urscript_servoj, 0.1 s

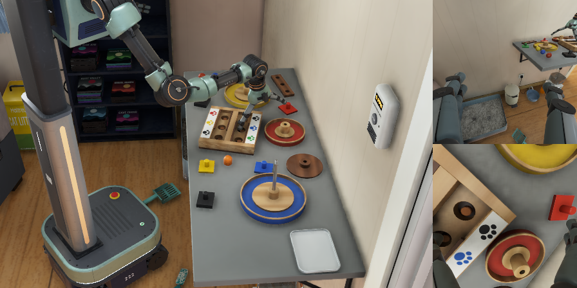R joints 10 35 82 34 -80 -1, 509 -467 39, 21 -2 -98, 97 -7 21, 126, tips 0 -102 125, 12 99 131, -12 100 130. L joints -8 44 85 119 -52 -4, 516 335 138, 61 -72 -34, -78 -62 -8, 126, tips 0 75 145, 12 -74 147, -12 -74 147. Torso joints 823. Base. Camera -654 -1602 1213, 50 60 -63, 77 -64 0
servoj([0.1688, 0.6066, 1.4256, 0.5975, -1.4030, -0.0107]) # right
rq_move(0) # right
set_thumb([0.000, -0.102, 0.125]) # right
set_index([0.012, 0.099, 0.131]) # right
set_middle([-0.012, 0.100, 0.130]) # right
servoj([-0.1333, 0.7734, 1.4769, 2.0729, -0.9099, -0.0744]) # left
rq_move(0) # left
set_thumb([0.000, 0.075, 0.145]) # left
set_index([0.012, -0.074, 0.147]) # left
set_middle([-0.012, -0.074, 0.147]) # left
set_torso([0.823])
set_base([0.000, 0.000, 0.0000])

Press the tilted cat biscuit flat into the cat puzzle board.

servoj([0.1633, 0.6282, 1.4657, 0.6165, -1.4263, 0.0116]) # right
set_index([0.012, 0.102, 0.128]) # right
set_middle([-0.012, 0.102, 0.128]) # right
